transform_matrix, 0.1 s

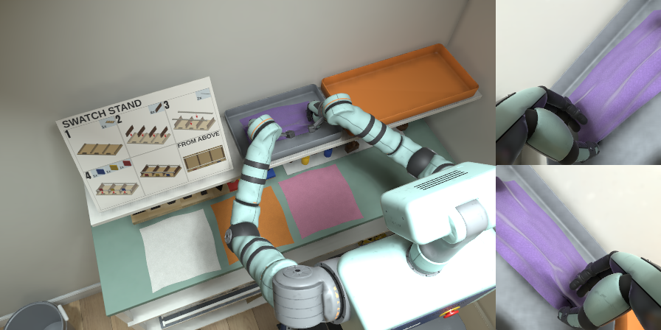R 559 -56 379, 2 -1 -100, 100 0 2, 25, tips 12 21 104, 17 58 106, 3 58 105. L 563 133 378, 2 0 -100, -100 0 -2, 24, tips 13 -21 105, 18 -57 105, 4 -58 105. Base. Camera -154 376 1449, 51 -15 -85, -34 -94 -4
right matrix: 0.000 1.000 0.017 0.559 1.000 0.000 -0.005 -0.056 -0.005 0.017 -1.000 0.379; gripper: 0.025; thumb: 0.012 0.021 0.104; index: 0.017 0.058 0.106; middle: 0.003 0.058 0.105
left matrix: 0.000 -1.000 0.018 0.563 -1.000 0.000 -0.003 0.133 0.003 -0.018 -1.000 0.378; gripper: 0.024; thumb: 0.013 -0.021 0.105; index: 0.018 -0.057 0.105; middle: 0.004 -0.058 0.105
base: 0.000 0.000 0.000

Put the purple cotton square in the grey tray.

right matrix: 0.000 1.000 0.017 0.559 1.000 0.000 -0.005 -0.055 -0.005 0.017 -1.000 0.377; thumb: 0.013 0.021 0.105; index: 0.017 0.057 0.106; middle: 0.003 0.057 0.105
left matrix: 0.000 -1.000 0.018 0.562 -1.000 0.000 -0.004 0.133 0.004 -0.018 -1.000 0.377; index: 0.018 -0.058 0.105; middle: 0.004 -0.057 0.105
